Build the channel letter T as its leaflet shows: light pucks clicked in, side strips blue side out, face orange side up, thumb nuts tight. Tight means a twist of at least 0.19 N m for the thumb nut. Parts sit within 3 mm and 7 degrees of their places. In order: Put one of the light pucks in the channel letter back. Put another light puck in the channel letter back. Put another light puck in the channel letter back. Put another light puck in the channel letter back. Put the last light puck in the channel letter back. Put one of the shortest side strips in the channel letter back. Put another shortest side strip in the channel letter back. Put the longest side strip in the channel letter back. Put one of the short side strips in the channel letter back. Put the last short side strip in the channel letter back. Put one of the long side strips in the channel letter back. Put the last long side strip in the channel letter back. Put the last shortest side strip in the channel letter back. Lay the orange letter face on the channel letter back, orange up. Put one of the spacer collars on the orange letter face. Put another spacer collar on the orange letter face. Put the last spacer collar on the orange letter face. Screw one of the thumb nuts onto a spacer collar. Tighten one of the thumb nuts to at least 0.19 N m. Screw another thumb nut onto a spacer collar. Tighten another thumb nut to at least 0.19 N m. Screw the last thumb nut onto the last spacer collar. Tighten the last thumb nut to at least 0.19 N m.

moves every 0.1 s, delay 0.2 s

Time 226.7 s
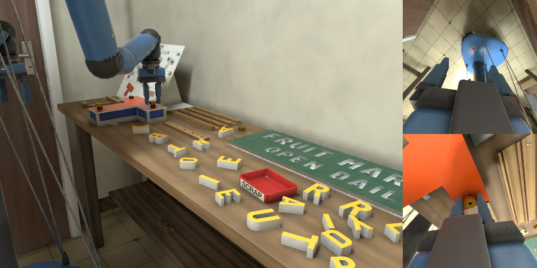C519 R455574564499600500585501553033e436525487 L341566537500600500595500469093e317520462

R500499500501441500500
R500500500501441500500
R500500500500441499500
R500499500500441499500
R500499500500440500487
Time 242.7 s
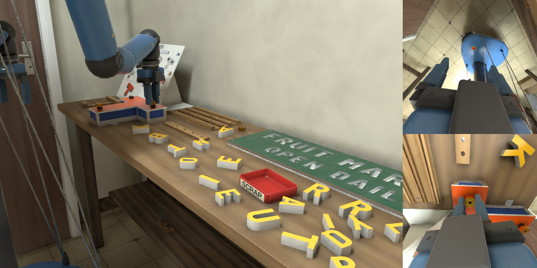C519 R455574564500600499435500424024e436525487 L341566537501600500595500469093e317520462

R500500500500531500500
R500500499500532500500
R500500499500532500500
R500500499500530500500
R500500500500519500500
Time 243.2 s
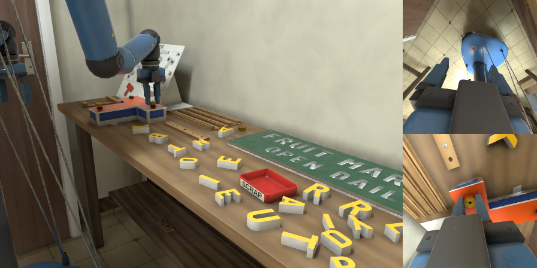C519 R455574564500600499408500461026e436525487 L341566537500600500595500469093e317520462

hold
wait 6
R500501500500500500510
R500501500500500500508
hold
hold
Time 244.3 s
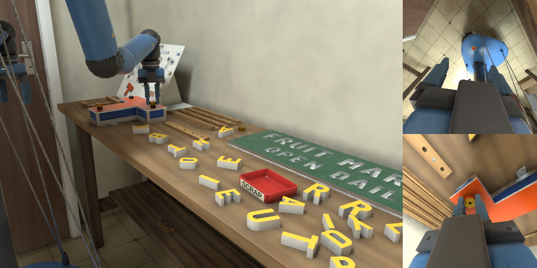C519 R456574564500600499401500484025e436525487 L341566537500600500595500469093e317520462

hold
hold
R500499500500487500500
R500499499500464500500
R500499500500448500500
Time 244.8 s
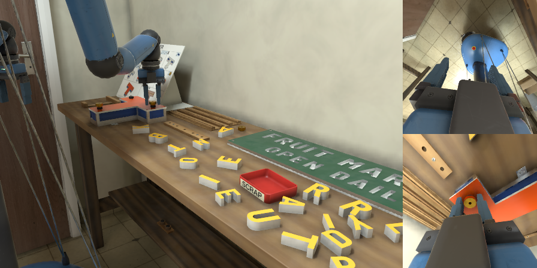C519 R456574564500600499403500476033e436525487 L341566537500600500595500469093e317520462

R500500500500443500500
R500500500500443500488
R500500500500443500500
R500500500500456500500
R500500500500479500500
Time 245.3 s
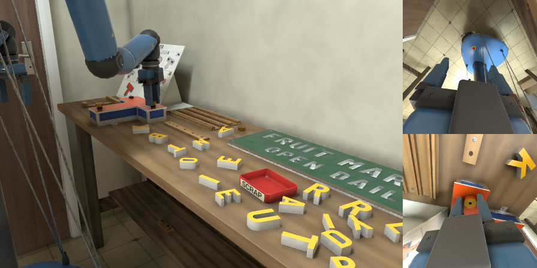C519 R456574564501600500471500404032e436525487 L341566537500600500595500469093e317520462

hold
hold
R500499500500500500494
hold
hold
hold
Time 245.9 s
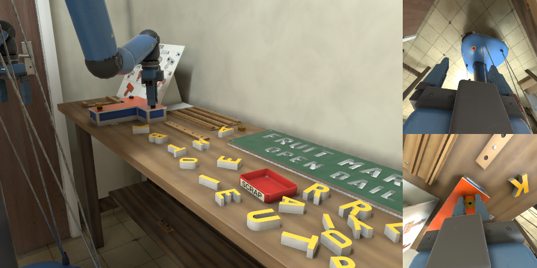C519 R455574564501600500490500400025e436525487 L341566537500600500595500469093e317520462

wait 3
R500499500500508500500
R500499500500515500500
R500499500500519500500
R500499500500518500500
R500499500500511500500
R500499500500505500504
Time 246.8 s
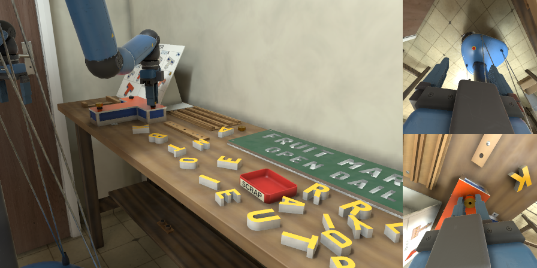C519 R455574564501600500470500405026e436525487 L341566537500600500595500469093e317520462

hold
hold
hold
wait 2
R500499500500511500490
R500499500500521500500
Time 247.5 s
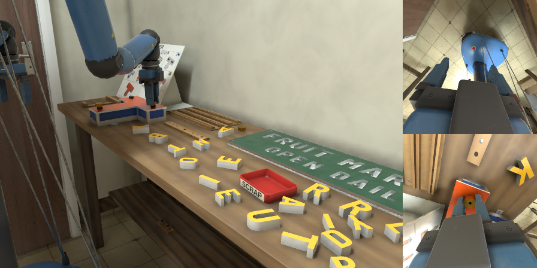C519 R455574564501600500462500407026e436525487 L341566537500600500595500469093e317520462

R500499500500516500500
hold
hold
hold
hold
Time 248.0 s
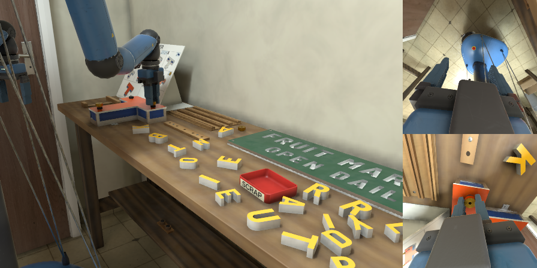C519 R455574564500600499446500416025e436525487 L341566537500600500595500469093e317520462

R500499500500511500500
R500499500500520500500
R500499500500515500500
hold
hold
R500499500500501500515
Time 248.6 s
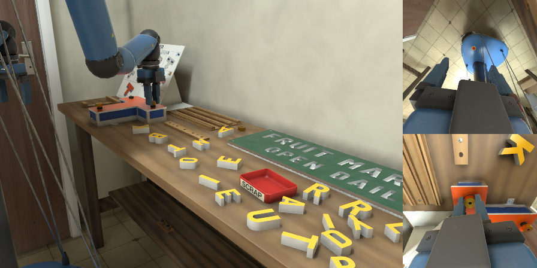C519 R455574564500600499431500427024e436525487 L341566537500600500595500469093e317520462

hold
hold
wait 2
R500500499500501500500
hold
R500500500
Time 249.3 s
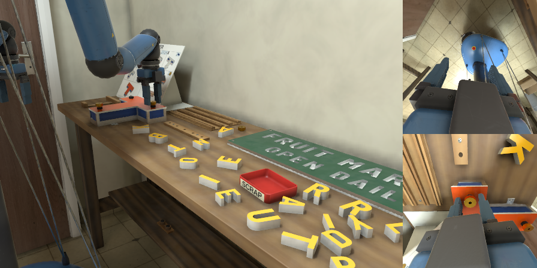C519 R456574564500600499430500428039e436525487 L341566537500600500595500469093e317520462

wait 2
R501494499500499500500
R504489498500496500500
R514488495500487500500
R525490491500477500500
R534494487500468500500
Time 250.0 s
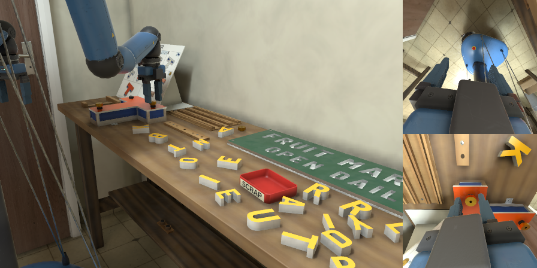C519 R458570563500600499437500422039e437525487 L341566537501600500595499469093e317520462

R540499485500462500500
R543502484500460500500
R543502484500460500500
R542501484500460500500
R542501484500460499500
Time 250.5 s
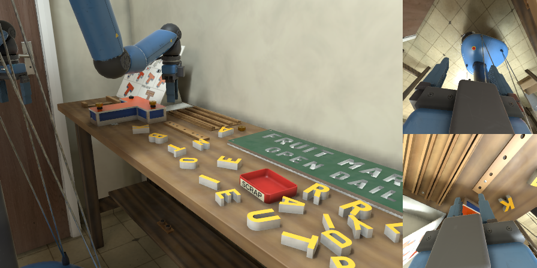C519 R480570555500600500501500400039e443525485 L341566537501600500595500469093e317520462

R542502484500459499500
R542502484499459500500
R542501484499460500500
R542501484500460499500
R542501485500459499500
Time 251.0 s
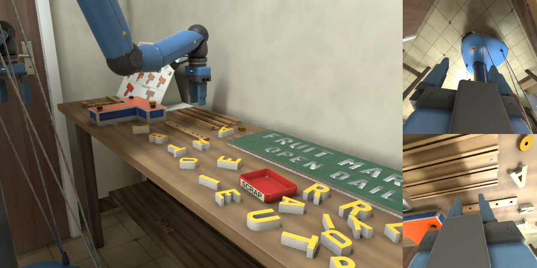C519 R503570546500600500570500428039e452522486 L341566537501600500595499469093e317520462

R542501484500459500500
R542501484500460500500
R542502484500460499500
R538505486500464499500
R531508488500470500500
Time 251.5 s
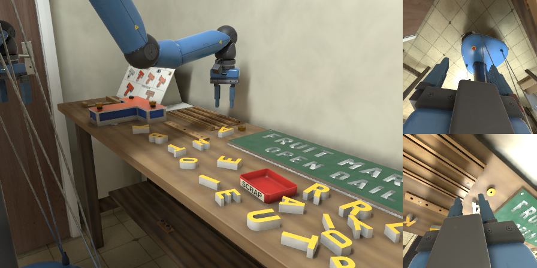C519 R526572538500600500600500496039e464517487 L341566537501600500595499469093e317520462

R519511493500480500500
R509511497500490499500
R503507499
hold
hold
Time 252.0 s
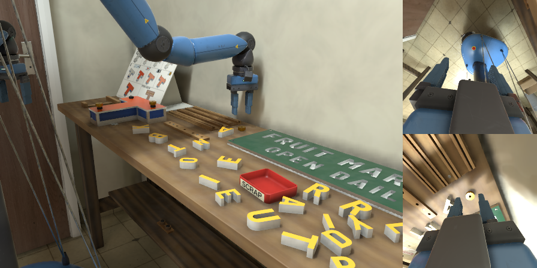C519 R536577534500600500596500528039e471514488 L341566537500600500595500469093e317520462

R500507496
R500516492
R500522492
R501524494
R501520497
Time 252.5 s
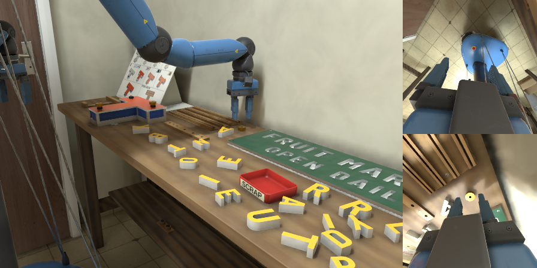C519 R536584531500600500596500528039e471514487 L341566537500600500595500469093e317520462

R500514499
R499507500
hold
hold
R500499500500500500461
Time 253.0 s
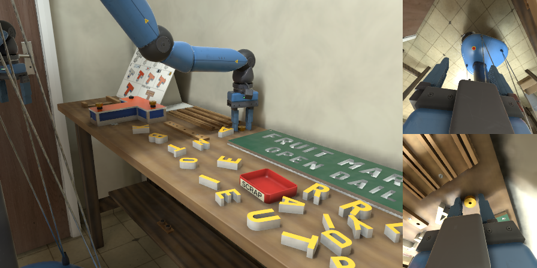C519 R536589531500600500596500528039e471514487 L341566537500600500595500469093e317520462

hold
R500500500
hold
hold
hold
hold
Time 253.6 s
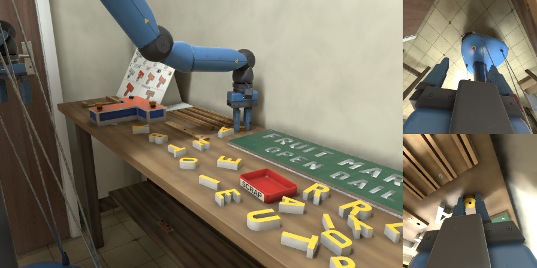C519 R536589531500600500596500528025e471514487 L341566537501600500595500469093e317520462

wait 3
R500501500
hold
hold
R500494500
R499486501500499500500
R492477506500494500500
R481473512500487500500
R467478522500478500500
R454486530499469500500
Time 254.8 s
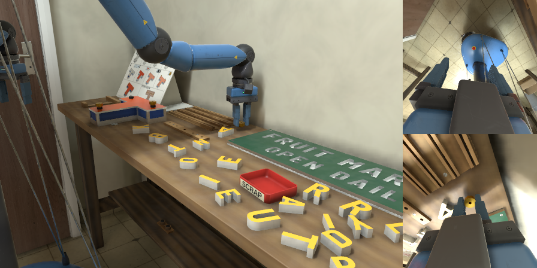C519 R534582533500600500594500534025e467516486 L341566537500600500595500469093e317520462

R448491534499465500500
R447492535500464501500
R448490535500463501500
R447487534500463501500
R447485534500463501500
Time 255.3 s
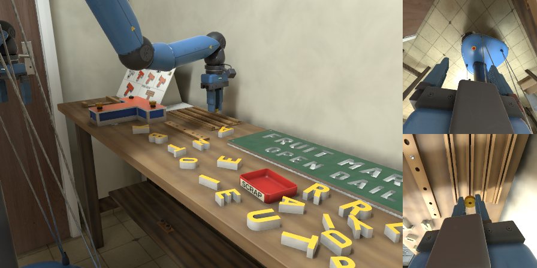C519 R508575549500600499557500582025e454520490 L341566537500600500595500469093e317520462

R447485535501464501500
R447490536501464501500
R447496535500463500500
R447499535500463500500
R447500535500464501500
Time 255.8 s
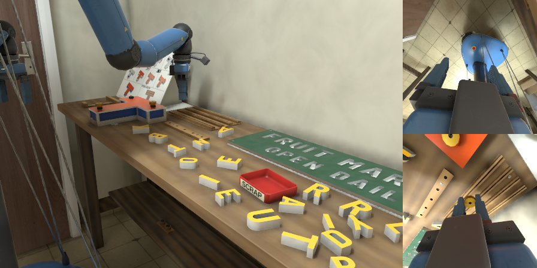C519 R479569568500600500490500600025e445520497 L341566537500600500595500469093e317520462

R447497535500464501500
R447495534500463500500
R447493534501464500500
R448493534501464501500
R451494532500466501500
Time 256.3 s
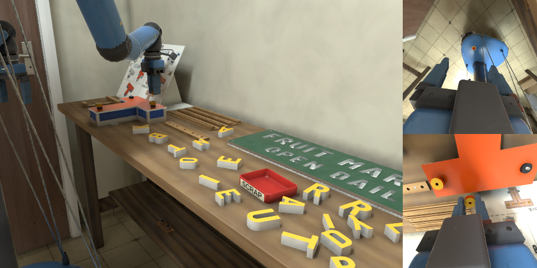C519 R449568587501600499428501569025e435513510 L341566537500600500595500469093e317520462

R457495529500471501500
R471498519500481500500
R486501509501490500500
R496501503501496501500
hold
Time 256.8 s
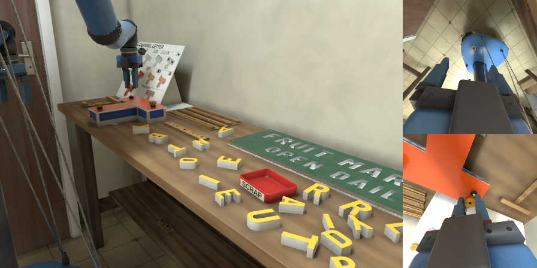C519 R427566602501600499403501525025e428504522 L341566537500600500595500469093e317520462

R501499499500500500500
R500500499
R499501500
R500506502
R501511503
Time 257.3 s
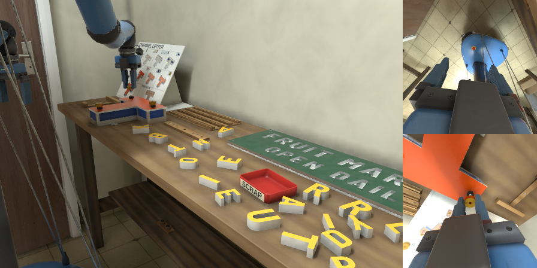C519 R427566602500600500403500523025e428504522 L341566537500600500595500469093e317520462

R501513502
R501512501
R500510500
R500508500
hold
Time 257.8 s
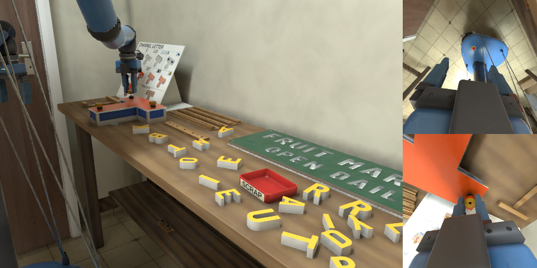C519 R427572603500600500403500523025e428502524 L341566537500600500595500469093e317520462

hold
hold
R500503500500525500500
R500503500500550500500
R500503500500558500500
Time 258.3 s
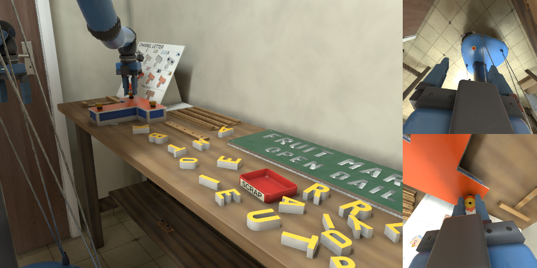C519 R427573603500600500404500528025e428502524 L341566537500600500595500469093e317520462

R500503500500559500500
R500503500500560500500
R500503500500560500500
R500503500500559500500
R500503500500559500500
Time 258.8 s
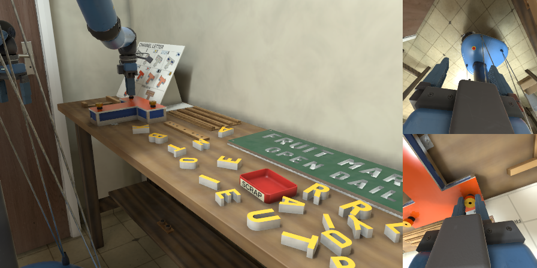C519 R427573603500600500481500598025e428502524 L341566537500600500595500469093e317520462

R500503500499560500500
R500502500500560500500
R500502500500560500500
R500502500500559500500
R500502500500560500500
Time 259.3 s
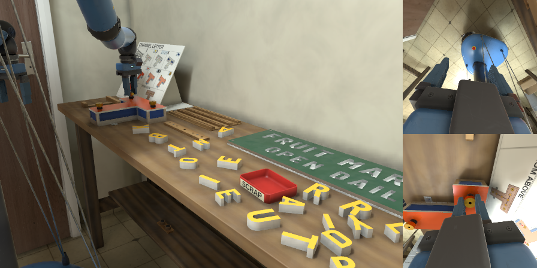C519 R427573603500600500586500551025e428502524 L341566537500600500595500469093e317520462

R500502500500560500500
R500502500500559500500
R500502500500559500500
R500502500500560500500
R500502500500560500500
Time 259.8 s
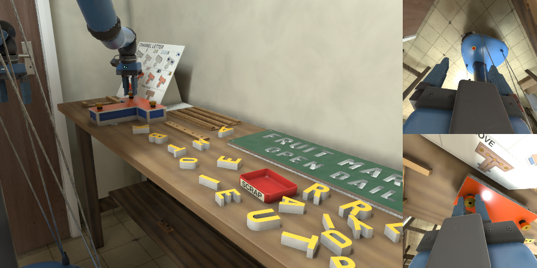C519 R427573603500600500584500446025e428502524 L341566537500600500595500469093e317520462

R500502500500559500500
R500502500500560500500
R500502500500560500500
R500502500500560500500
R500501500500560500500
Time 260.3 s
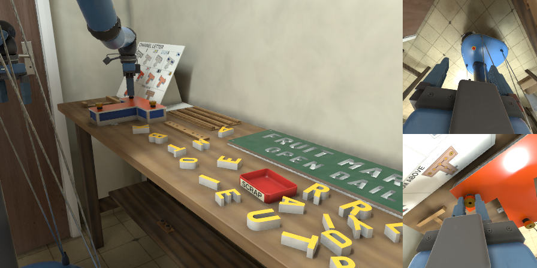C519 R427573603500600500499500400025e428502524 L341566537500600500595500469093e317520462

R500501500500560500510
R500501500500560500508
R500501500500551500500
R500501500500510500500
R500500500500465500500
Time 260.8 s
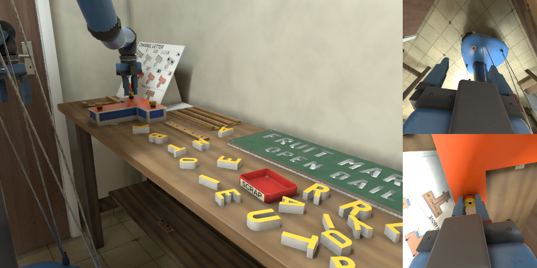C519 R427573603500600500407500464035e428502524 L341566537500600500595500469093e317520462

R500499500500445500500
R499499500500441500500
R499500500500441500500
R500500500500441500500
R500500500500441500500
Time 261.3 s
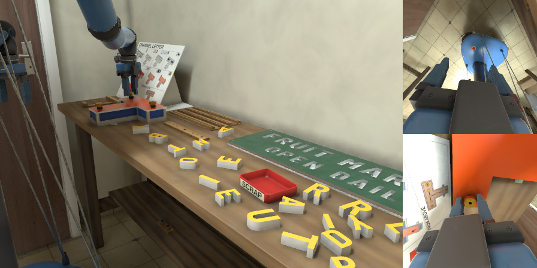C519 R427573603500600500461500408033e428502524 L341566537500600500595500469093e317520462

R500500499500441500500
R500500499500441500500
R500499500500441500500
R500499500500441500500
R500500500500441500500
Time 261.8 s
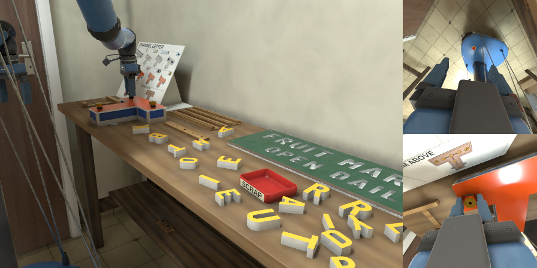C519 R427573603500600500573500432033e428502524 L341566537500600500595500469093e317520462

R500500500500441500500
R500500500500441500500
R500500499500441500500
R500500499500441500500
R500500500500441500500
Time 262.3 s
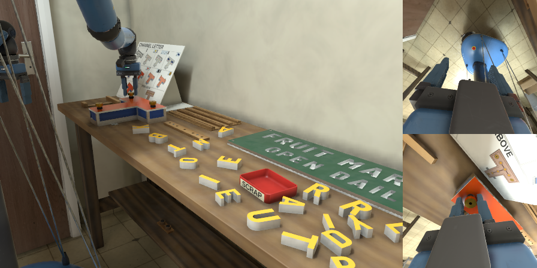C519 R427573603500600500597500526033e428502524 L341566537500600500595500469093e317520462

R500500500500441500500
R500499500500441500500
R500499500500441500500
R500500500500440500500
R500500500500441500500
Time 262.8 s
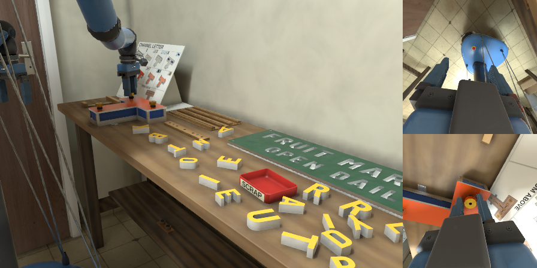C519 R427573603499600500519500598033e428502524 L341566537500600500595500469093e317520462

R500499500500441500500
R500499500500441500488
R500500500500441500500
R500500500500449500500
R500500500500490500500
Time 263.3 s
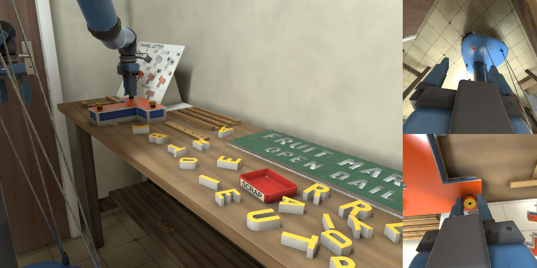C519 R427573603500600499420500560033e428501524 L341566537500600500595500469093e317520462

R500500500501535500500
R500500500501556500500
R500500500500559500495
R499500500500559500500
R499500500500559500500
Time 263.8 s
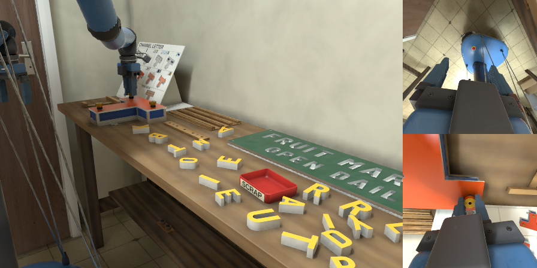C519 R427573603500600500449500586024e428502524 L341566537500600500595500469093e317520462

R499500500500559500500
R499500500500560500500
R499500500500559500500
R500500500500559500500
R500500500500559500500
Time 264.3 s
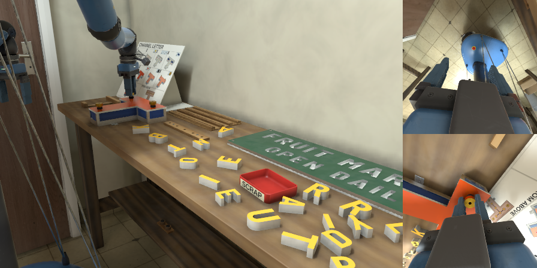C519 R427573603500600500555500583024e428502524 L341566537500600500595500469093e317520462

R500500500500559500500
R499500500500559500500
R499500500500559500500
R499500500500559500500
R500500500500559500500
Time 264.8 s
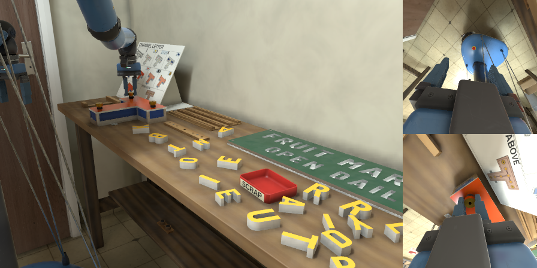C519 R427573603500600500600500498024e428502524 L341566537500600500595500469093e317520462

R500500500500560500500
R500500500500559500500
R500500500500559500500
R500500500500559500500
R500500500500559500500
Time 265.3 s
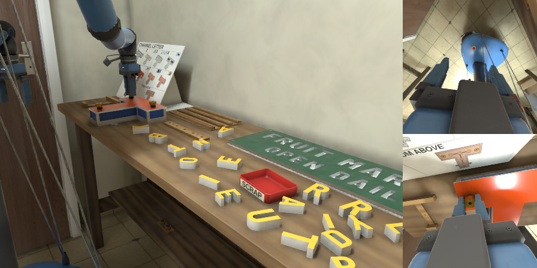C519 R427574603500600500542500409024e428502524 L341566537500600500595500469093e317520462

R500500500500559500500
R500500500500559500500
R500500500500560500510
R500500500500560500509
R500500500500555500500
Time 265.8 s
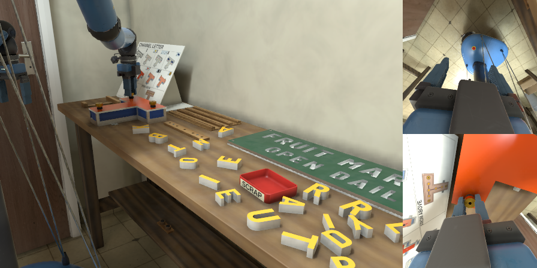C519 R427574603500600500428500430024e428502524 L341566537500600500595500469093e317520462

R500500500500534500500
hold
hold
R500499500500500500500
hold
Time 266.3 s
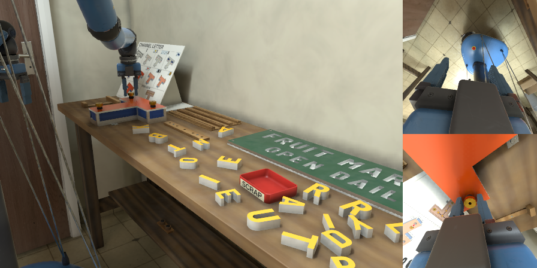C519 R427574603500600500403500476033e428502524 L341566537500600500595500469093e317520462

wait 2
R500500499500475500500
R500500499500450500500
R500500500500442500500
R500500500500441500500
R500500500500441500500
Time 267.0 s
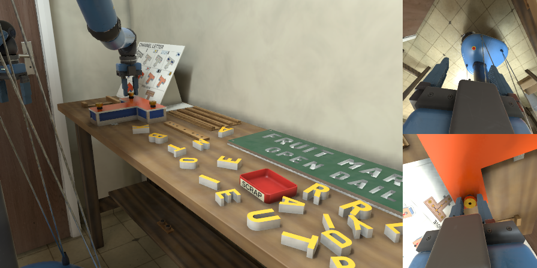C519 R427574603500600500425500434033e428502524 L341566537500600500595500469093e317520462

R500500500500441500500
R500499500500441500500
R500499500500441500500
R500500500500441500500
R500500500500441500500
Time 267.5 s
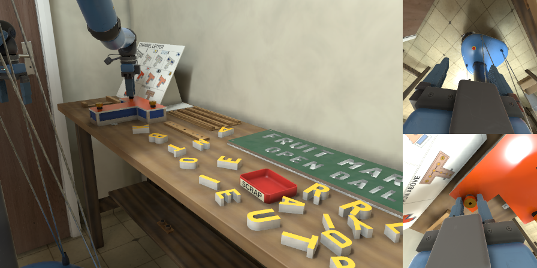C519 R427574603500600500537500407033e428502524 L341566537500600500595500469093e317520462

R500500500500441500500
R500500499500441500500
R500500499500441500500
R500499500500441500500
R500499500500441500500
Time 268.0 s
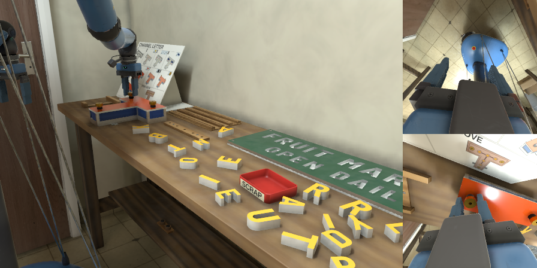C519 R427574603500600500598500482033e428502524 L341566537500600500595500469093e317520462

R500500500500441500500
R500500500500441500500
R500500500500441500500
R500500500500441500500
R500499500500441500500
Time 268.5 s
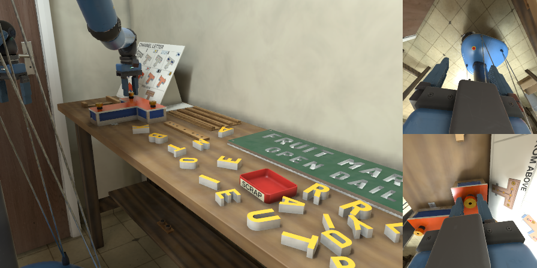C519 R427574603500600500559500580033e428502524 L341566537500600500595500469093e317520462

R500499500500441500500
R500500500500441500500
R500500500500441500500
R500500499500441500488
R500500499500441500500
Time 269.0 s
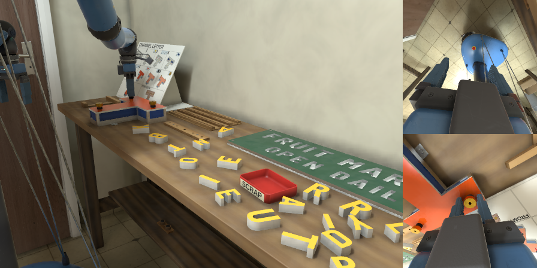C519 R427574603500600499454500589033e428501524 L341566537500600500595500469093e317520462

R500500500500449500500
R500499500500491500500
R500499500501535500500
R500499500500555500493
R500499500500559500504
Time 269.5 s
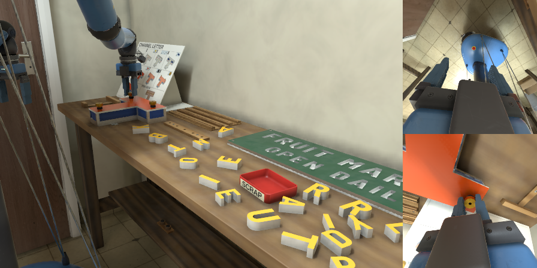C519 R427574603500600500412500547026e428502524 L341566537500600500595500469093e317520462

R500499500500559500500
R500499500500559500500
R500499500500559500500
R500499500500559500500
R500499500500559500500
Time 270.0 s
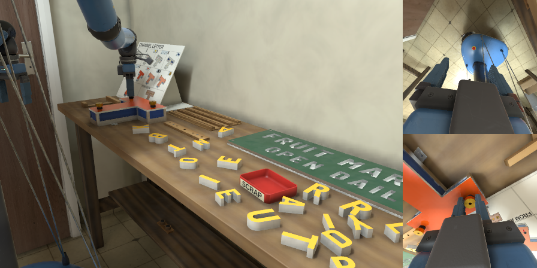C519 R427574603500600500513500599026e428502524 L341566537500600500595500469093e317520462

R500499500500559500500
R500499500500559500500
R500499500500560500500
R500499500500559500500
R500499500500559500500
